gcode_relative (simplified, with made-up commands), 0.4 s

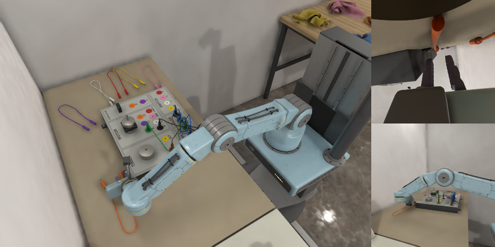R 745 -126 34, -1 -85 -53, 100 -2 0, 23. Base. Camera 795 454 918, -32 -59 -74, -87 49 -2

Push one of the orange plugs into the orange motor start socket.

G91 G1 X0.2 Y-8.5 Z-16.3 A-0.2 B0.2 C-0.8 S22.8
